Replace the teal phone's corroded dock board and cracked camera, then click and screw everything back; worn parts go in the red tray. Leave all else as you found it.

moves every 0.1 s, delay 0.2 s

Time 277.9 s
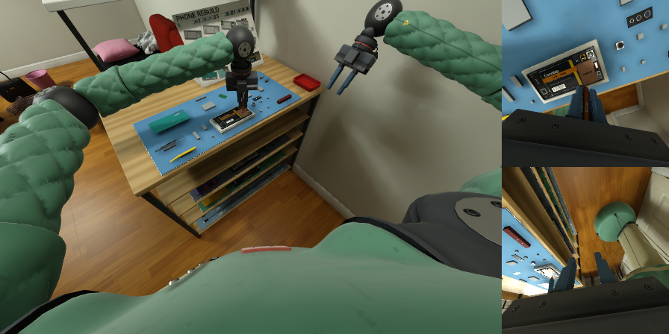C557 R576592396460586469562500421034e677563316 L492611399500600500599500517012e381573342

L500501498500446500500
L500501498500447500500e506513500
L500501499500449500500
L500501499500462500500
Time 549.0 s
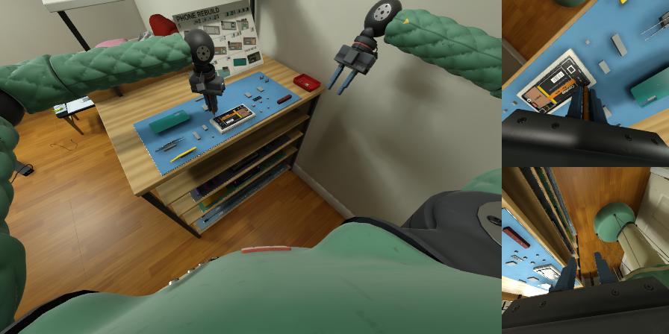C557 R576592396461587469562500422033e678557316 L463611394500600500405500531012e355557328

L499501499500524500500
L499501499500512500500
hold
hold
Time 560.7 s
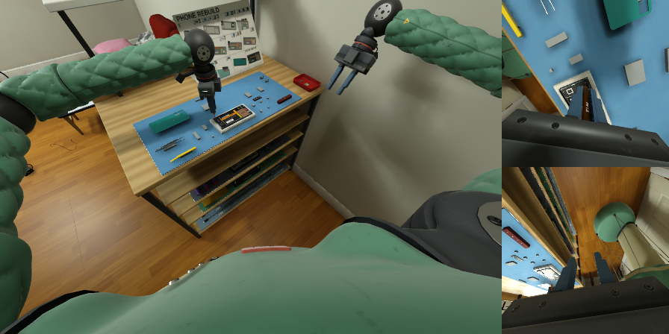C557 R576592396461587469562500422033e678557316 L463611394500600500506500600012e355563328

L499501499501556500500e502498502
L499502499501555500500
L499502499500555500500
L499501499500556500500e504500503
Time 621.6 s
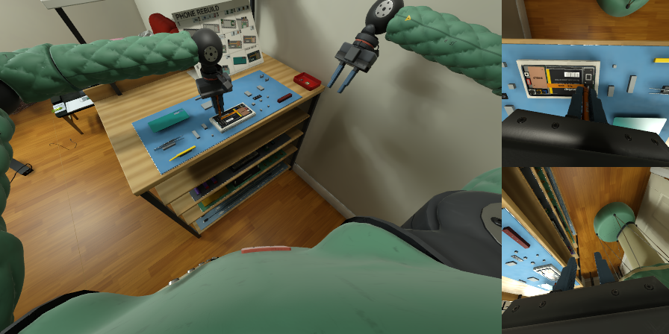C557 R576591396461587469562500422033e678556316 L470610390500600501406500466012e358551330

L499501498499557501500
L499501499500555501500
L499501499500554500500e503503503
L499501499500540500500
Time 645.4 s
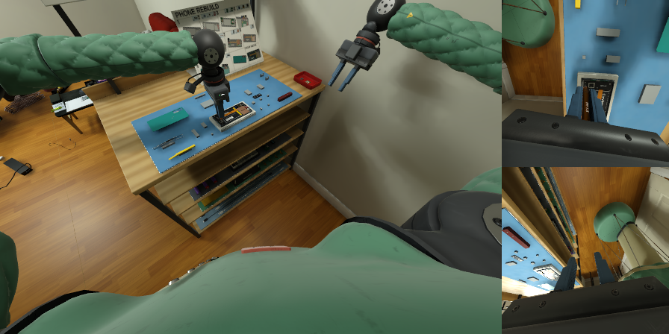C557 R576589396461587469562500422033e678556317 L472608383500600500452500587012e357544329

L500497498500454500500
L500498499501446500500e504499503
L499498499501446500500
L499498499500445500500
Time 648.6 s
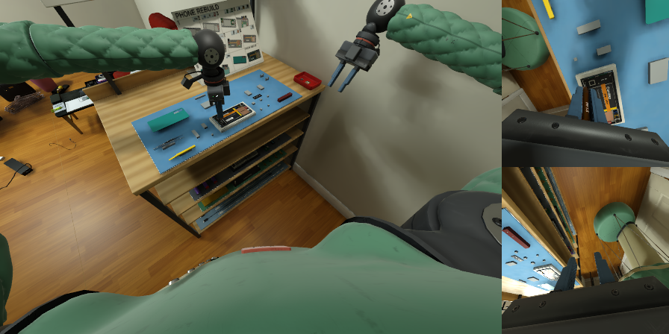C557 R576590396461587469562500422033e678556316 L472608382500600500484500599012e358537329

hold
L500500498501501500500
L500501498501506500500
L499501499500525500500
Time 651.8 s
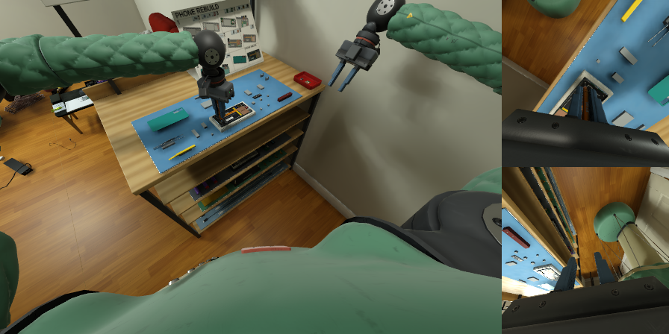C557 R576589396461587469562500422033e678556316 L472608382499600500414499552012e357545330

L499500499500523500500
L499500499500511500500
hold
hold
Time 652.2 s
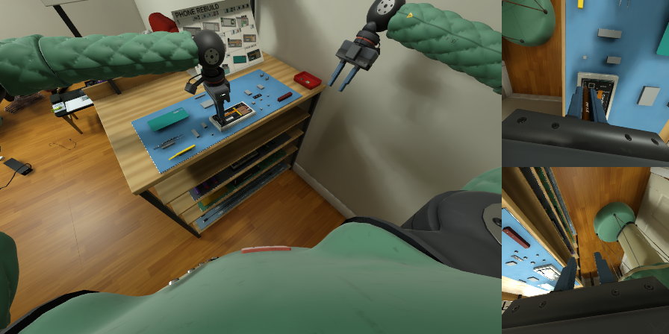C557 R576589396461587469562500422033e678556317 L472608382499600500450499587012e357545330

L499498499500496500500
L499497499500488500500
L499497499500471500500e502499502
L499497499500454500500
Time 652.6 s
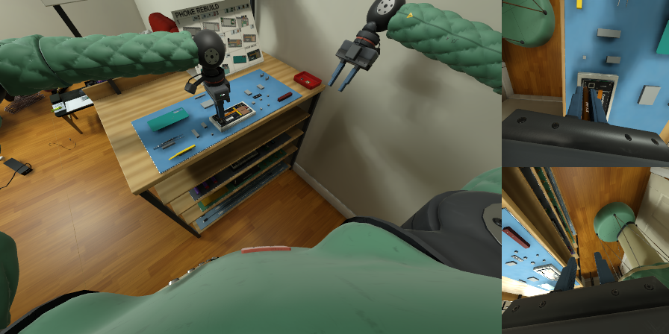C557 R576589396461587469562500422033e678556316 L472608382499600500448500585012e357545330

L500498499501446500500e504498503
L500499498501446500500
L500498498501444500500
L499498499500445500500e504500503
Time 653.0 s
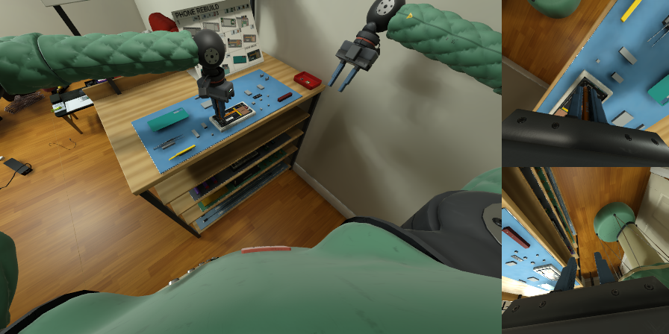C557 R576589396461587469562500422033e678556316 L472608382499600500406499533012e358544330

L499499499500445500500
L499498499500445500500
L500498499501445500500e503502503
L499499499501445500500e504498503
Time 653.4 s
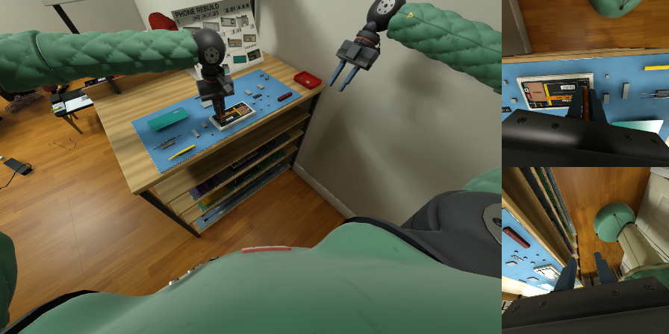C557 R576589396461587469562500422033e678556316 L472607382499600500412499453012e358542329

L499499498500444500500
L499499498500445500500
L500498499501444500500e504499503
L500499499501446500500
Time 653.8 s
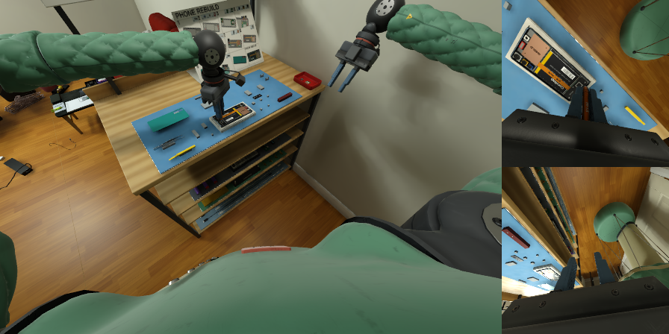C557 R576590396461587469562500422033e678556316 L472608382499600500475500403012e358542330

L499498499500445500500e502500502
L499498499500445499500
L499498499500445500500e502500502
L499499498500445500500
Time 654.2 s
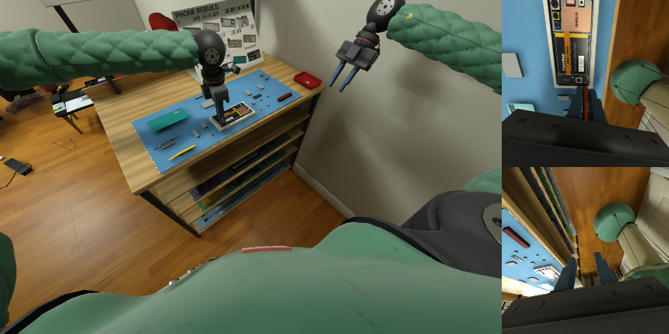C557 R576590396461587469562500422033e678556316 L472608382499600500554500416012e358541330

L500498499501444500500e504499503
L500499499501444500500
L500498499500445500500e504499503
L499499499500445499500
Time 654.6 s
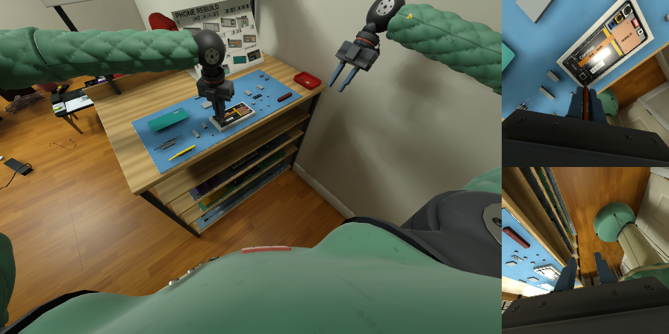C557 R576590396461587469562500422033e678556316 L472608382499600500599501483012e358540329

L499498499501445500500e503498502
L499499498501445500500
L500498499500444500500e504498503
L500499499500445500500
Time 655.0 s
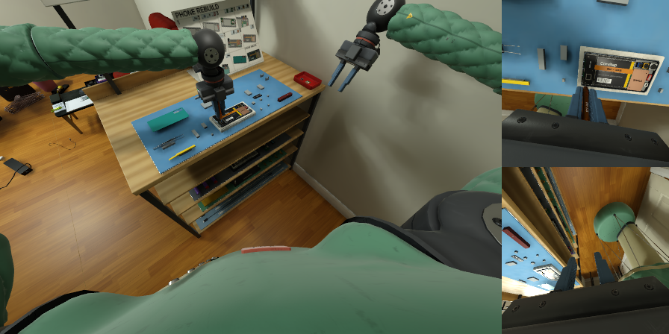C557 R576589396461587469562500422033e678556316 L472608382499600500579500562012e358539329

L499498499501445500500
L499499498501449500500e502501502
L499498499500464500500
L500498499500481500500
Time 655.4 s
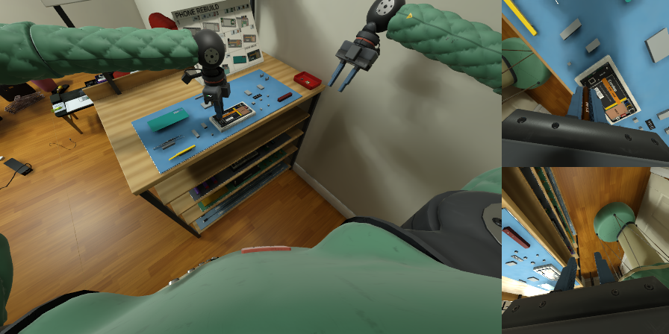C557 R576590396461587469562500422033e678556316 L472608382500600500509500600012e358537329

hold
hold
hold
L499501499
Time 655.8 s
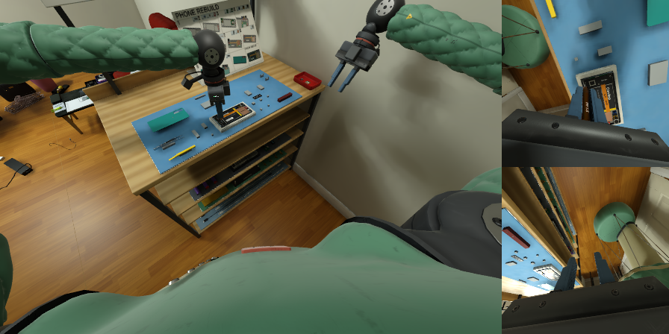C557 R576590396461587469562500422033e678556316 L472608382499600500483500599012e358537329

L499502499500505499500
L499501499500524499500e504504503
L500500499500544500500
L500500499500554500500
L500500499500556500500e502508503
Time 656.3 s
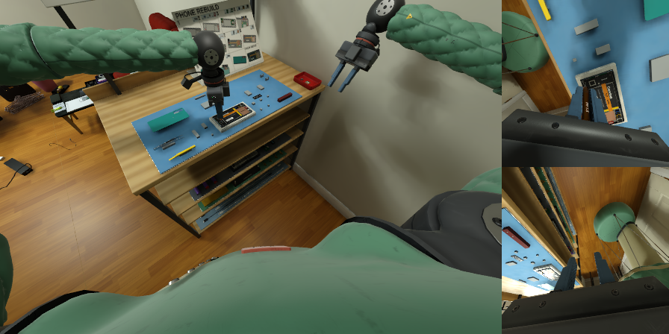C557 R576590396461587469562500422033e678556316 L472609382500600500497500600012e358537329

L499500499500556500500
L499500498500556500500e503506503
L499500498500556500500
L499500499499555500500e503506503
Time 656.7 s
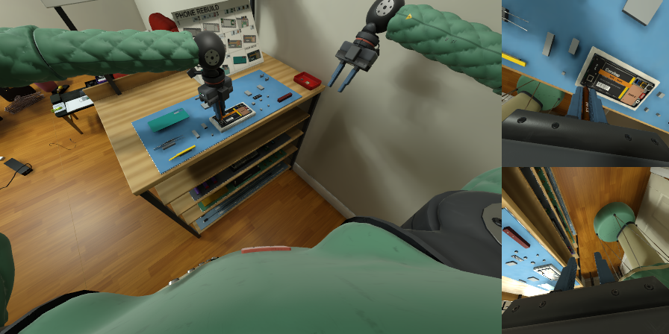C557 R576590396461587469562500422033e678556316 L472609382500600500571500570012e358540330

L499500499499556500500
L499500499500555500500e504503503
L499500499500556500500
L499500499500555500500
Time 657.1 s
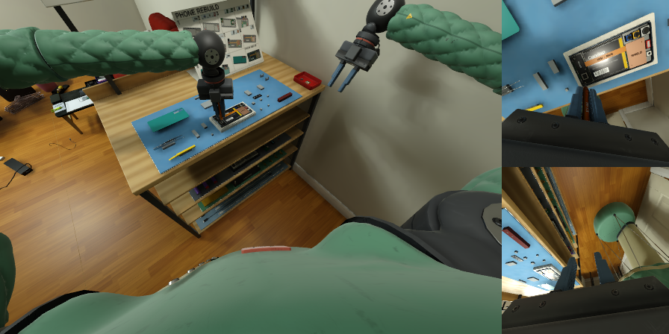C557 R576590396461587469562500422033e678556316 L472608382500600499600500495012e358541330

L499500499500555500500e503505503
L499500499500556500500
L499500499500556500500
L499500499500554500500e503506503
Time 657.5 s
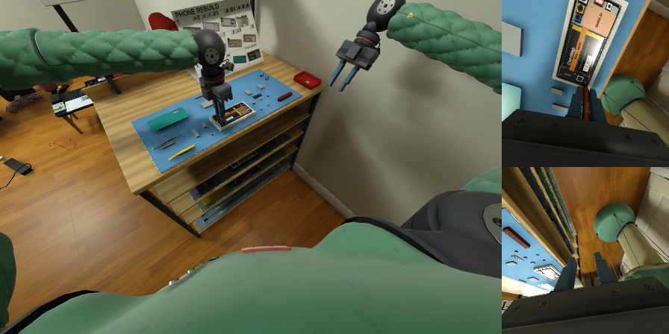C557 R576589396461587469562500422033e678556316 L472608382499600499564500423012e358541330

L499500499500554500500
L499500499500555500500e504502503
L499500498500555500500
L499500498500556500500
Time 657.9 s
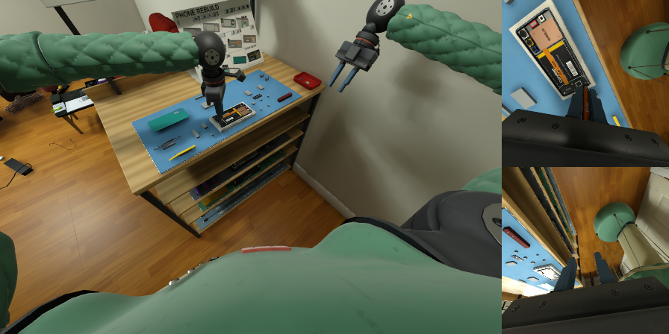C557 R576590396461587469562500422033e678556316 L472609382499600500485500401012e358543330

L499500499500555500500e504503503
L499500499500555500500
L499500499500556500500
L499500499500554500500e503506503
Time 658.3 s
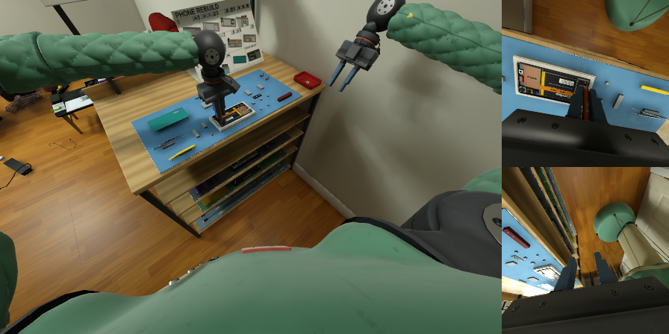C557 R576589396461587469562500422033e678556316 L472608382499600500418499443012e358542330

L499500499500554500500
L499500499500555500500e504502503
L499500498500556500500
L499500498500552500500
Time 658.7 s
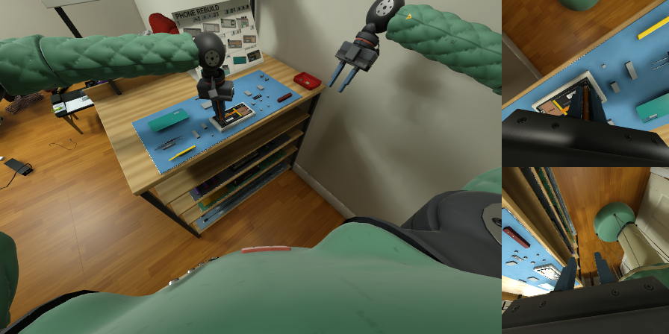C557 R576590396461587469562500422033e678556316 L472609382499600500403499522012e357545330

L499500499500539500500
L499500499499523500500e504501503
L499500499499510500500
L499500499500503500500
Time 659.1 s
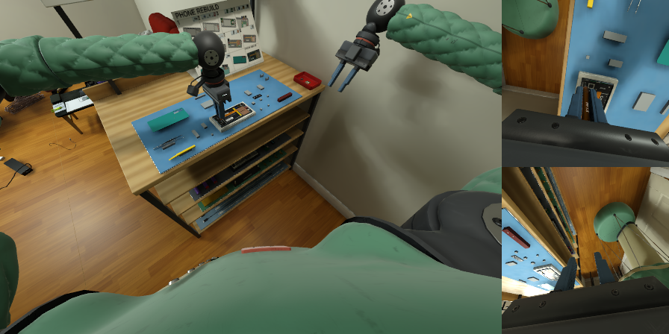C557 R576590396461587469562500422033e678556316 L472609382500600501443499582012e357545329

hold
hold
L499498498500495500500
L499497499500488500500
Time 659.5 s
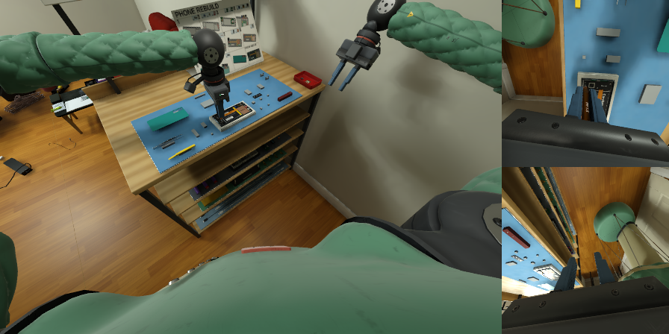C557 R576589396461587469562500422033e677556317 L472608383500600500452500588012e357543329

L499497499500471500500
L500497499501454500500
L500498498501447501500e505498504
L499499498500445500500
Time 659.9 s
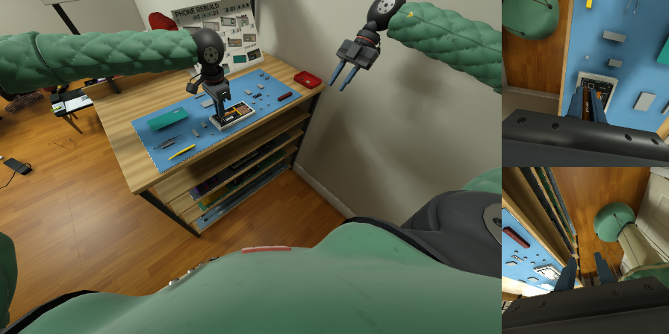C557 R576589396461587469562499422033e678556316 L472607382500600500433500575012e357543329

L499498499500445500500e504499503
L499499499500445500500
L500498499500444500500
L500499499500446500500e503501503
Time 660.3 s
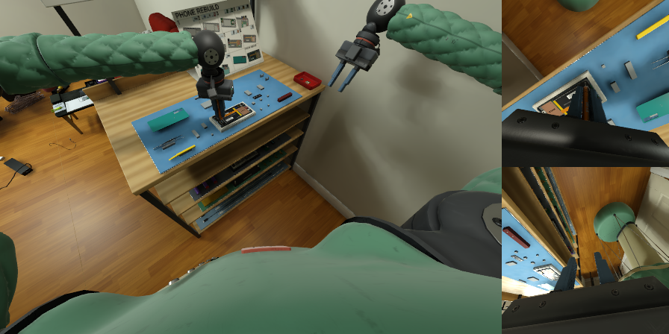C557 R576589396461587469562500422033e678556316 L472608382500600500400500503012e357543329

L499498499500444500500
L499498498501445500500e505497503
L499500498500445500500
L500498499500445500500
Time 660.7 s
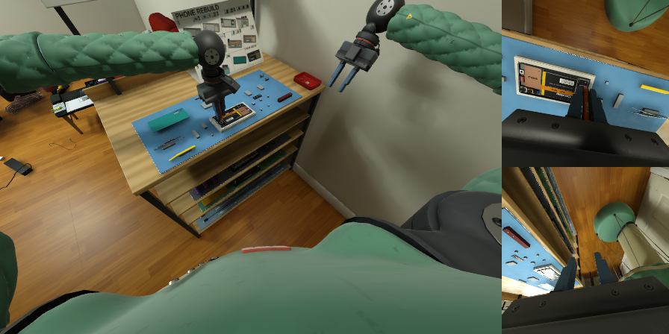C557 R576590396461587469562500422033e678556316 L472608382500600500431500428012e358543329

L499498499500444500500e504499503
L499499499500446500500
L499498499500446500500
L500499499500445500500e504499503
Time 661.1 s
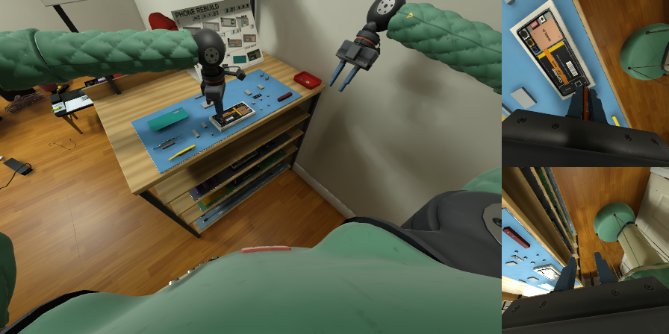C557 R576589396461587469562500422033e678556316 L472608382499600500507500400012e358541329

L500498499501445500500
L500498499501445500500
L499499498500445500500e504500503
L499499499500444500500
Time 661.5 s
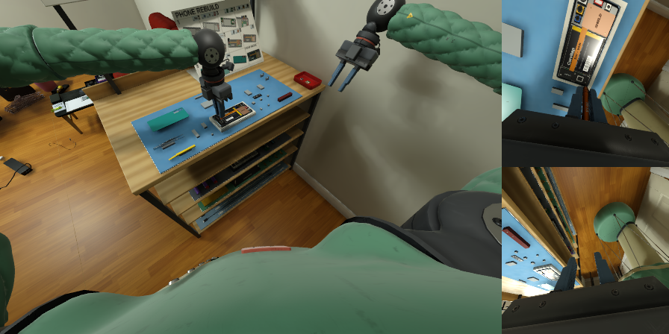C557 R576589396461587469562500422033e678556316 L472608382500600500578500437012e358539329

L499498499500445500500
L499499499500445500500e504500503
L499499499501445500500
L500498499501444500500e502499502
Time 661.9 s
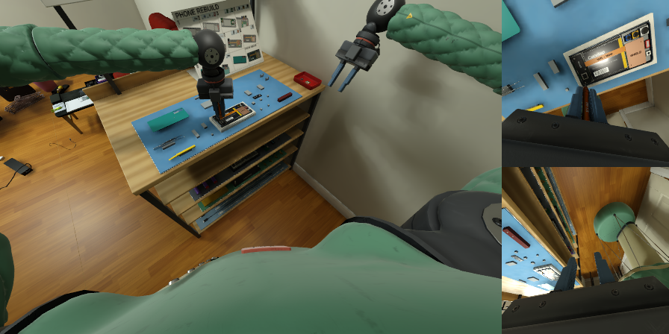C557 R576590396461587469562500422033e678556316 L472608382500600500599500515012e358539329

L500498498500445499500e503498502
L500498499500445500500
L499499499500444500500
L499499499501448500500e504500503
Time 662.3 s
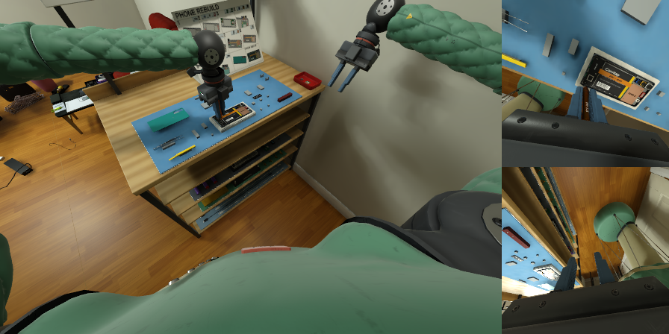C557 R576590396461587469562500422033e678556316 L472608382500600500556500583012e358537329

L499499498501463500500
L500498498500481500500
L499499499500493500500
hold
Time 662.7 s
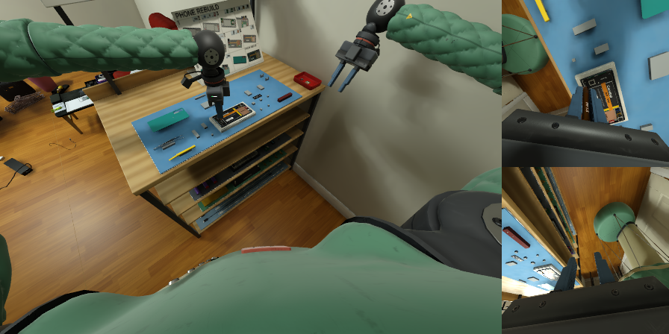C557 R576590396461587469562500422033e678556316 L472608382500600500488500599012e358536329

hold
L500498498
hold
hold
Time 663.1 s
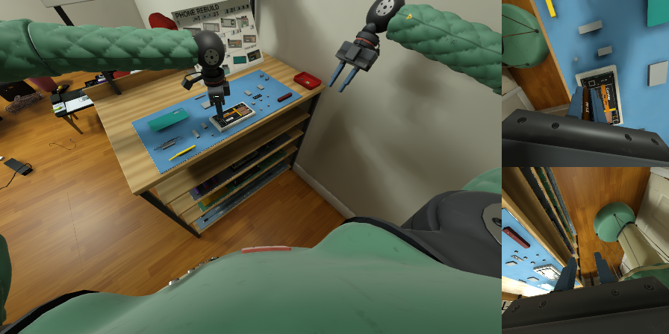C557 R576590396461587469562500422033e678556316 L472608382500600500482500598012e358536329

L499501499
L499502499500505500500
L499501499500525500500e503505503
L499501499500545500500
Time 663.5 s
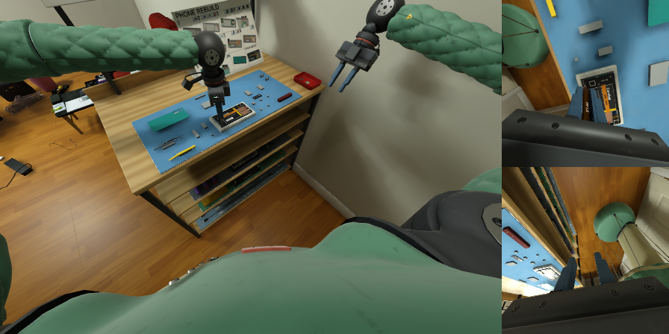C557 R576590396461587469562500422033e678556316 L472609382500600500483500599012e358536329

L499501499500553500500e503507503
L499501499500556500500
L499501499500556500500e503506503
L499501499500556500500
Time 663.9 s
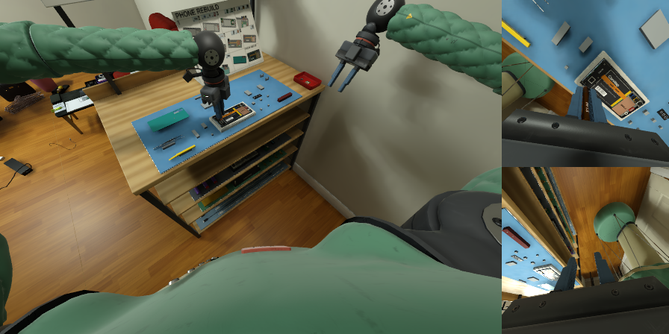C557 R576590396461587469562500422033e678556317 L472608382500600500546500589012e358537329

L500501499499556500500
L500501499499556500500e504507504
L500501499500556500500
L499501499500557499500e502505502
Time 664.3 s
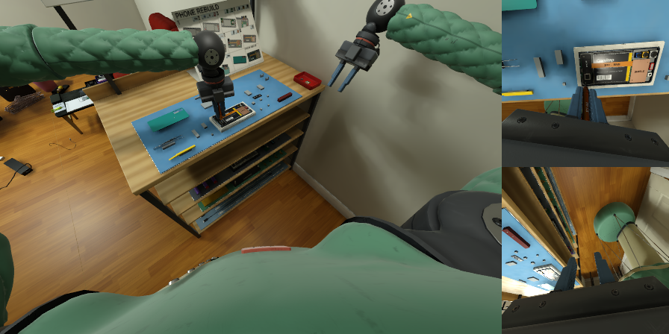C557 R576590396461587469562500422033e678556317 L472608382499600500596501527012e358539330

L499501499500556500500
L499501499500555500500
L500501499500556500500e502508503
L500501499500556500500
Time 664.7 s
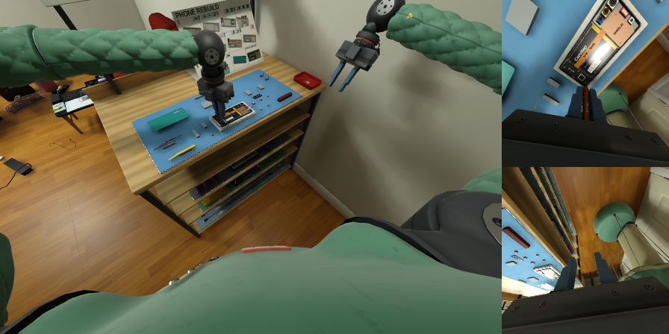C557 R576589396461587469562500422033e678556317 L472608383499600500584500446012e358539330

L500501498500557500500e503505503
L500501498500556499500
L499501498500556500500e502506502
L499501498500556500500
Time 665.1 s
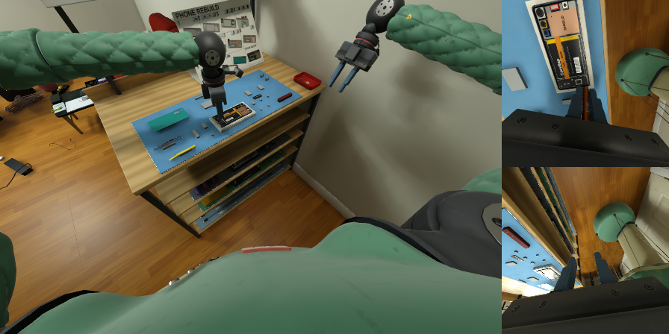C557 R576590396461587469562500422033e678556316 L472609383499600500517500401012e358541330

L500501499499556500500e503505503
L500501499499556500500
L500501498500556500500
L499501498500555500500e502504502
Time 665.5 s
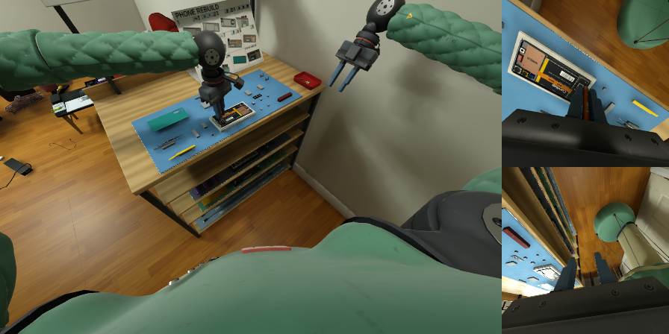C557 R576590396461587469562500422033e678556316 L472608383499600500439500421012e358541330

L499501498499556500500
L499501498499556500500
L499501498500556500500e502505502
L499501498499556500500
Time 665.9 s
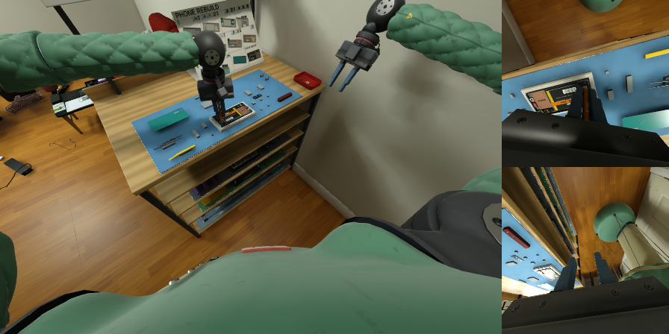C557 R576590396461587469562500422033e678556316 L472608383499600501400499492012e358542330

L499501499499557500500
L499501499499552500500e503506503
L499501499500539500500
L499501498500525500500
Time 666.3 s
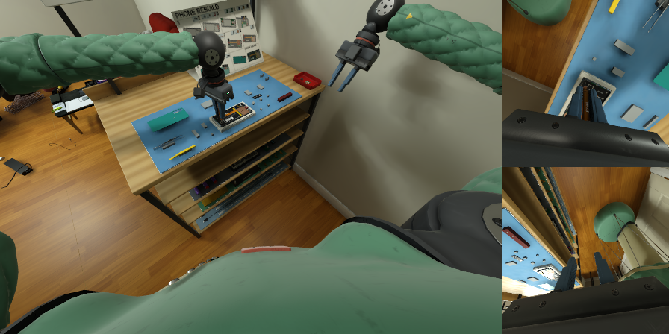C557 R576590396461587469562500422033e678556316 L472609383500600500426500567012e357544330

L499501499500512500500
hold
hold
L499499499501496500500
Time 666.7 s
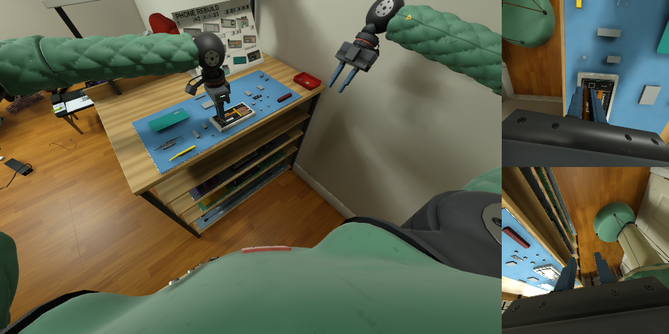C557 R576590396461587469562500422033e678556316 L472609383500600500451500587012e357545330

L499497499501489500500
L499497499500472500500e502500502
L499497498500455500500
L500498498500447500500e504500503
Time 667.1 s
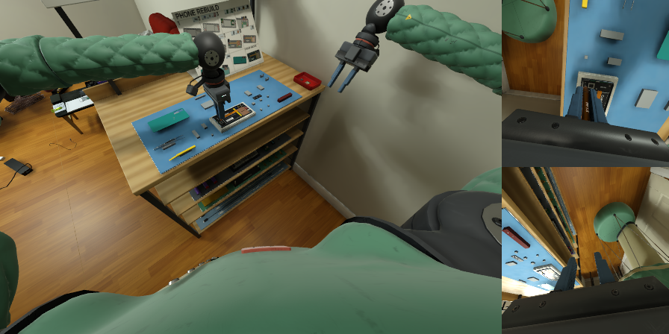C557 R576590396461587469562499422033e678556316 L472609382500600500440499580012e357545329

L500499499500445500500
L499498499501445500500e504500503
L499498499501445500500e504499503
L499499499500445500500
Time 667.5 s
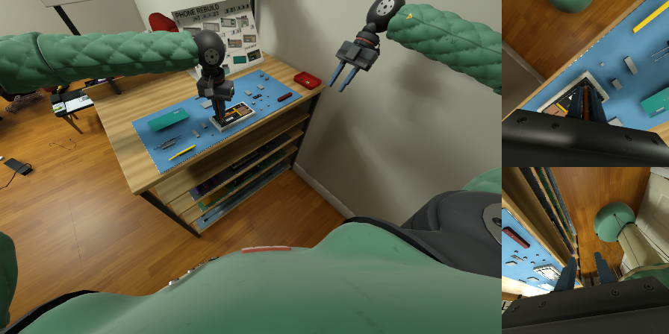C557 R576590396461587469562500422033e678556316 L472608382500600500401500513012e358543329

L499499499500445500500e504500503
L499498499500445500500
L500498498500445500500e504499503
L500499498500444500500
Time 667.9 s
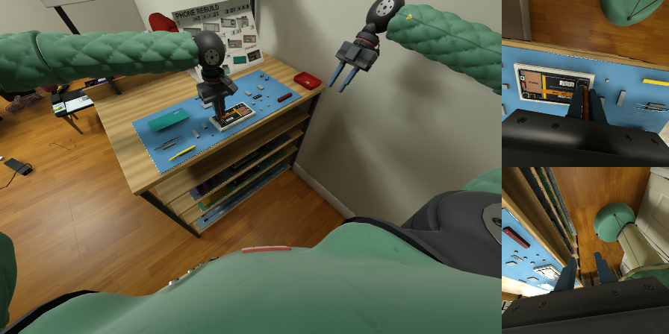C557 R576590396461587469562500422033e678556316 L472608382499600500423500436012e358542329

L499499499501444500500e504500503
L499499499501446500500
L500498499500446500500e504499503
L500498499500446499500
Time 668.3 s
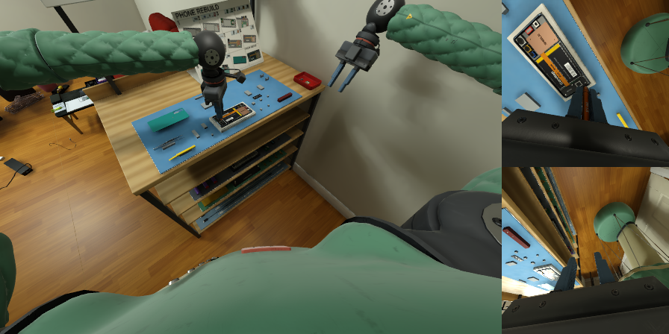C557 R576590396461587469562500422033e678556316 L472609382499600500496500400012e358541329

L499498499500446500500e502500502
L499499498500445500500
L500499499500445500500e504498503
L500499499500446500500
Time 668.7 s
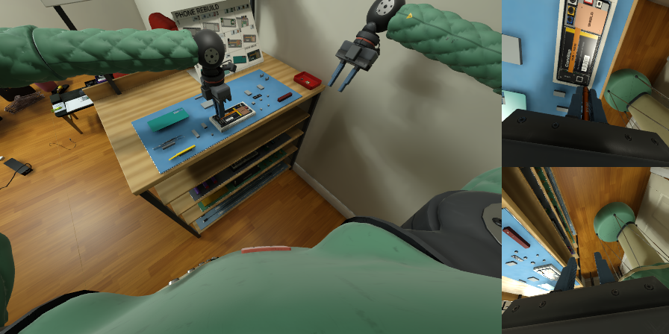C557 R576590396461587469562500422033e678556316 L472608382499600500571500429012e358540329

L499498499501445500500
L499498498501444500500e503498502
L499499498500445500500
L500498499500445500500e504498503
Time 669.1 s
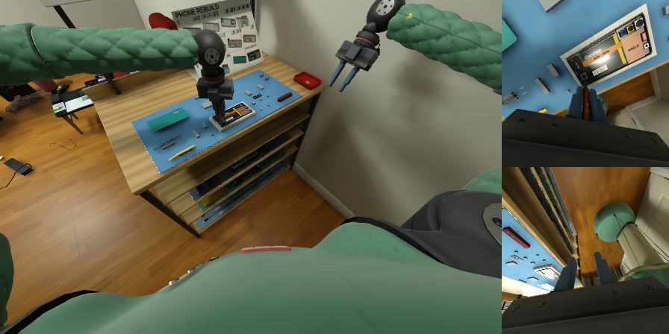C557 R576590396461587469562500422033e678556316 L472608382500600500600500504012e358538329

L500499499500445500500
L500498499501444500500e502499502
L499499499501445500500
L499498499501446500500e503497502
